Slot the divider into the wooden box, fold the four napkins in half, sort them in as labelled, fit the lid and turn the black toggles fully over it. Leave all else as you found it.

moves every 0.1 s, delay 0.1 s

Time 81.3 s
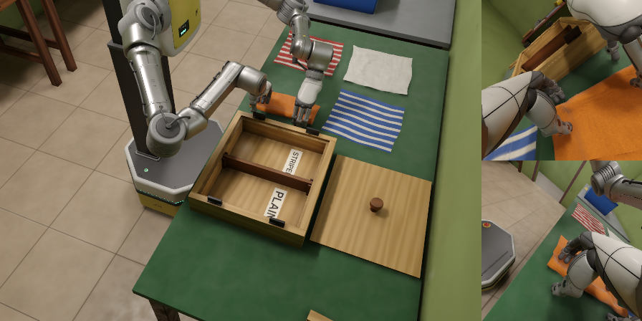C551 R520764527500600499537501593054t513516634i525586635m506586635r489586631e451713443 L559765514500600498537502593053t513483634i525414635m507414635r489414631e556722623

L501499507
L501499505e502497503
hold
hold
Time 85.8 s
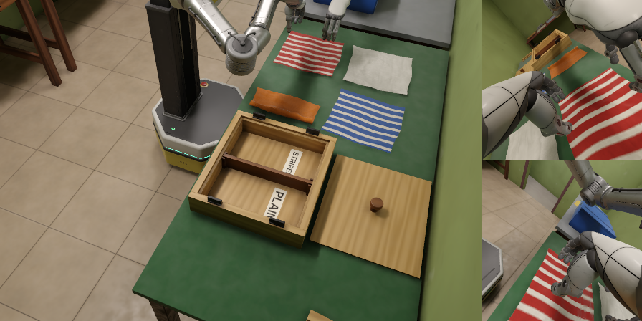C551 R557738622501600502537498593054t513516634i525586635m506586635r489586631e503705522 L594738607499600498537503593053t513484634i525414635m507414635r489414631e588709712

hold
hold
hold
hold
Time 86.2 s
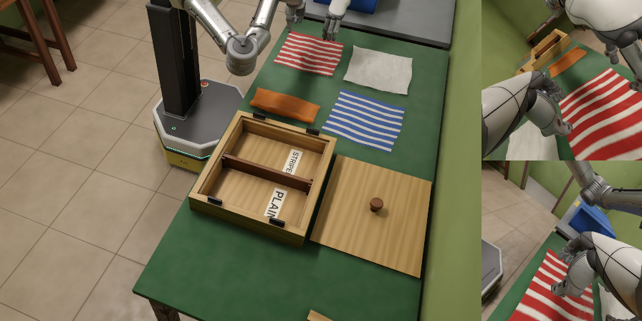C551 R557738622501600502537498593054t513516634i525586635m506586635r489586631e504705524 L594738607499600498537502593053t513484634i525414635m507414635r489414631e589709714

hold
Le504485503
Le508467506
Le508461506
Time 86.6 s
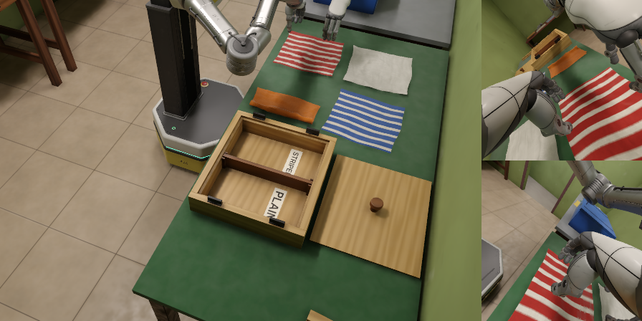C551 R557738622501600502537498593054t513516634i525586635m506586635r489586631e504705524 L594738607499600498537502593053t513484634i525414635m507414635r489414631e590706714

Le506461505
Le505459501
Le503465499
hold
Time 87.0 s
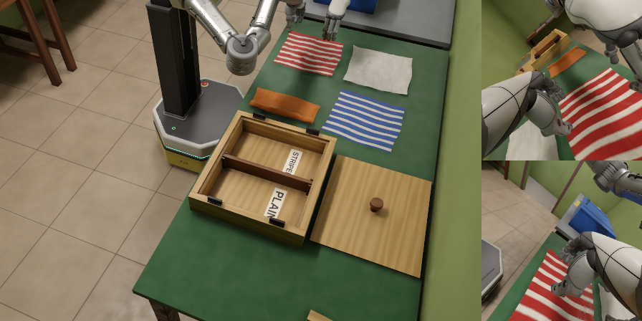C551 R557738622501600502537498593054t513516634i525586635m506586635r489586631e504705524 L594738607499600498537502593053t513484634i525414635m507414635r489414631e592688717

hold
hold
hold
R500501501t500497500i500503500m500503500r500503500 L499501500t500503500i500497500m500498500r500497500
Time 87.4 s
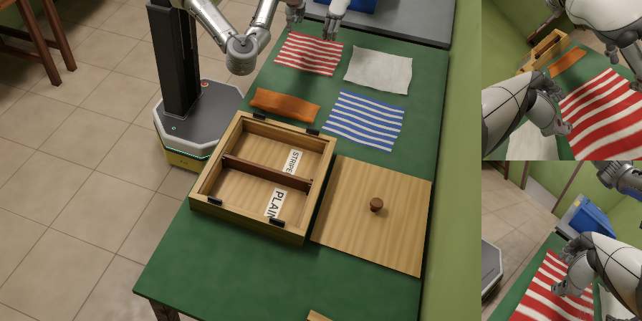C551 R557738622501600502537498593054t513516634i525586635m506586635r489586631e504705524 L594738607499600498537502593053t513484634i525414635m507414635r489414631e593684717

R500504501t499494500i500506500m500506500r500506500 L500504500t499506500i500494500m500494500r500494500
R501509500t499492500i500508500m500508500r500508500 L501509500t499509500i500492500m500492500r500492500
R502513500m500506500 L501513500r500494500e500504497
R503518501 L501518500e500507496
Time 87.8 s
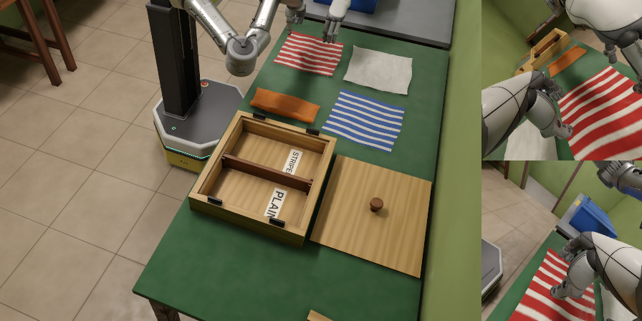C551 R558741622501600502537498593067t512509634i525593635m507593635r488594631e504706524 L594741607499600498537502593067t512491634i525407635m507407635r489407631e593685717

R503522502 L502521500
R502524501 L502523500500500499500
R501524501 L501524500
R500524501 L499525500
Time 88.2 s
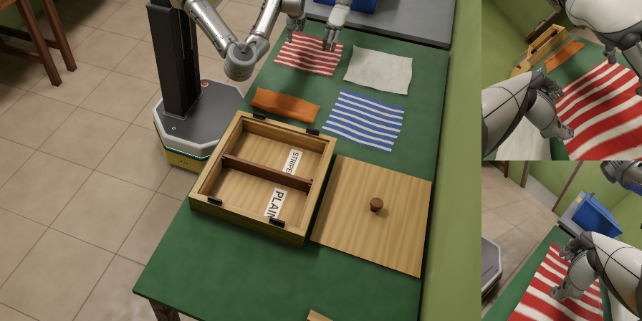C551 R559751622501600502537498593070t512508634i525594635m507595635r488595631e503712525 L596751607499600498537502593071t511493634i525406635m507406635r489405631e592689716

R500523501 L499523500
R499520500 L499519501
R499515500 L499515501
R499510501 L499510501
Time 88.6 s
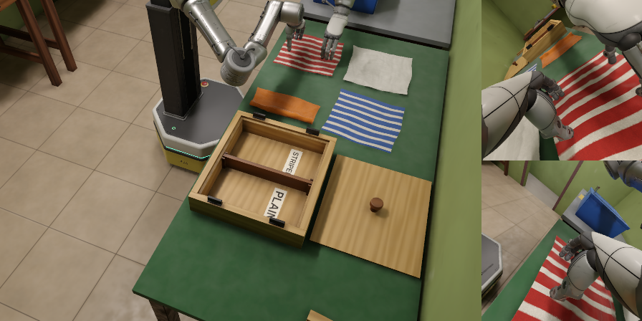C551 R560760622501600502537498593070t512508634i525594635m507595635r488595631e501719527 L596760607499600498537502593071t511493634i525406635m507406635r489405631e592695715

R499506501 L499506501
hold
R499500500 L499500500
hold
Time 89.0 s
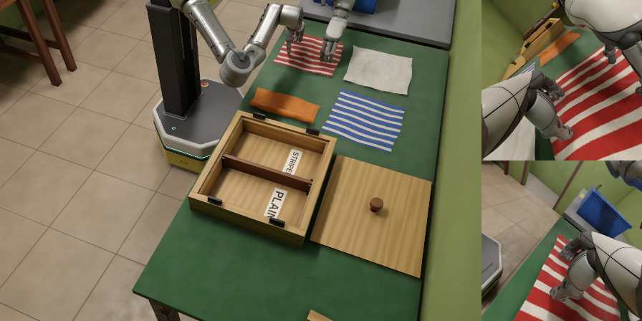C551 R559763622501600502537498593070t512508634i525594635m507595635r488595631e500721527 L596763607500600498537502593071t511493634i525406635m507406635r489405631e591697715

hold
R499501501 L499500501
R499502501 L499502501
R499502500 L499502501
R500502500 L499502500
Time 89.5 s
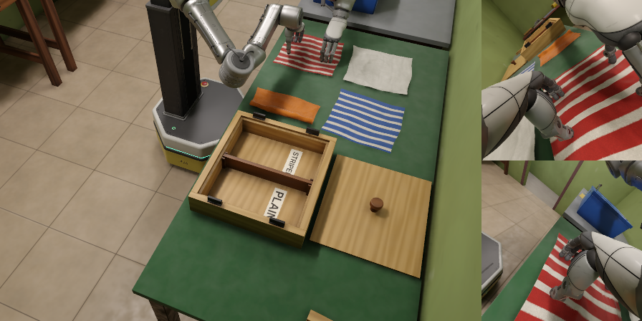C551 R559764622501600502537498593070t512508634i525594635m507595635r488595631e500721527 L596764607500600498537502593071t511493634i525406635m507406635r489405631e591698715

R500502501 L499502500
R499502501 L499502500
L499501501
hold
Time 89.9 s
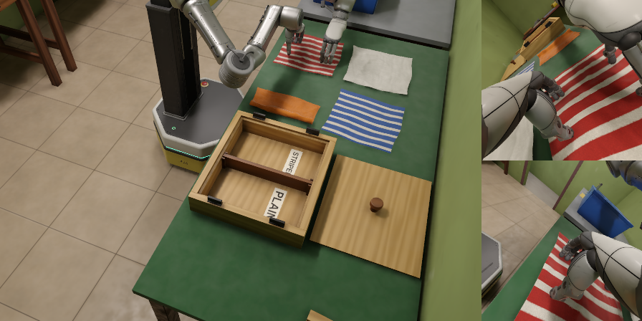C551 R560765622501600502537498593071t511507634i525594635m507595635r488595631e499722527 L596765607500600498537502593071t511493634i525406635m507406635r489405631e591699715

R499501500
hold
Lt500500499
hold
Rt501504500i500496500m500496500r500496500 Lt500498500i500503500m500503500r500504500
Rt501505500i500495500m500495500r500495500 Lt501494500i500505500m500505500r500505500
Ri500495500m500495500r500495500 Li500505500m500505500r500505500
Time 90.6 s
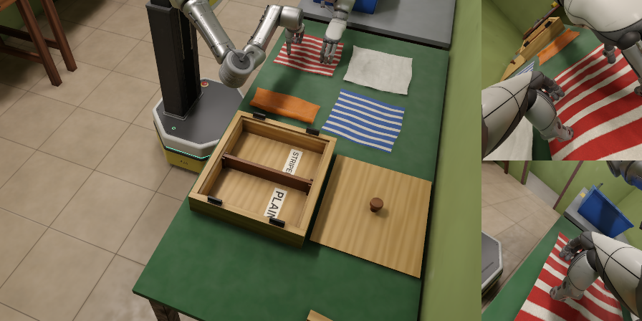C551 R560765622501600502537498593068t512508634i525592635m507592635r489593631e500722528 L596765607500600498537502593069t512493634i525408635m507407635r489407631e591699715

Rt501505500i500495500m500495500r500495500 Lt501495500i500505500m500505500r500505500
Ri500495500m500495500r500495500 Lt501495500i500505500m500505500r500505500
Rt501505500i500495500m500495500r500495500 Li500505500m500505500r500505500
Rt500501500i500495500m500495500r500495500 Lt501495500i500505500m500505500r500505500
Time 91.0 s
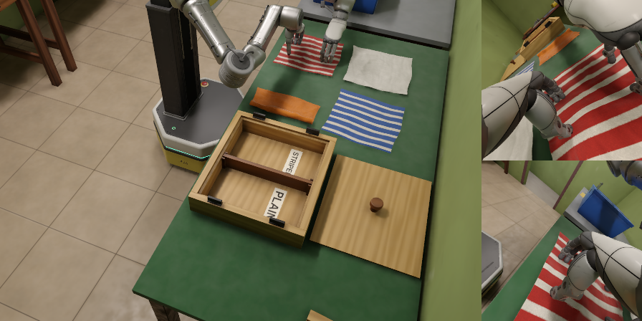C551 R560765622501600502537498593061t512509634i525585635m507587636r489586631e500722527 L596765607500600498537502593056t512487634i525414635m507414635r489414631e591699715

Ri500495500m500495500r500495500 Lt501496500i500505500m500505500r500505500
Ri500495500m500495500r500495500 Lt501495500i500505500m500505500r500505500
Rt500501500i500495500m500494500r500495500 Li500505500m500505500r500505500
Ri500495500m500494500r500495500 Lt501496500i500505500m500505500r500505500
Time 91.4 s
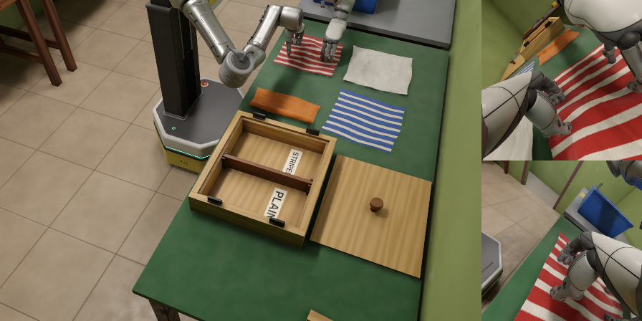C551 R560765622501600502537498593056t512508634i524579635m506582636r489580631e500722528 L596765607500600498537502593046t513483634i525421635m507421635r489420631e591699715

Ri500495500m500494499r500495500 Lt501496500i500505500m500505500r500505500
Ri500495500m500494499r500495500 Lt501496500i500505500m500505500r500505500
Ri500495500m500494500r500495500 Lt501496500i500505500m500505500r500505500
Ri500495500m500495500r500495500 Lt501496500i500506500m500505500r500505500
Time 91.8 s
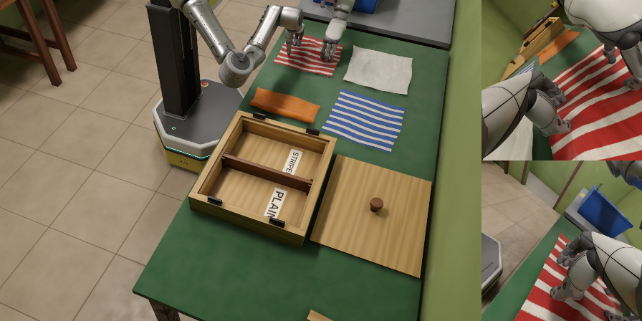C551 R560765622501600502537498593049t512508634i524572635m506575635r489573631e499722527 L596765607500600498537502593036t514479634i525427636m507427635r489427631e591699715

Ri500495500m500495500r500495500 Lt501496500i500506500m500505500r500505500
Ri500495500m500495500r500495500 Lt501496500i500506499m500505500r500505500
Ri500494500m500495500r500495500 Lt501496500i500507499m500505500r500505500
Ri500493499m500495500r500495500 Lt501496501i500506500m500505500r500505500
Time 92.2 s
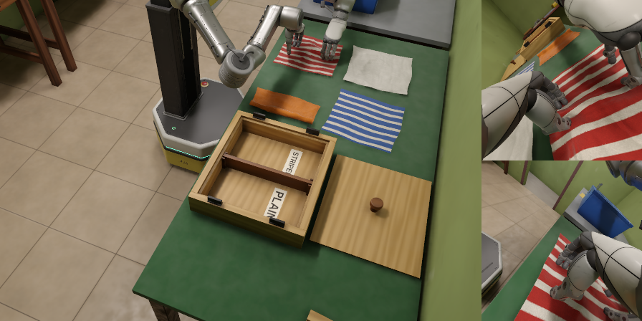C551 R560765622501600502537498593044t512508634i525569636m506568635r489567631e499722527 L596765607500600498537502593025t514475634i525433635m507434635r489433631e591699715

Ri500498499m500495500r500495500 Lt501496500i500504500m500505500r500505500
Rm500495500r500495500 Lt501494500i500505500m500505500r500505500
Rm500495500r500495500 Lt501493500i500505500m500505500r500505500
Rm500495500r500495500 Lt501493500i500505500m500505500r500505500
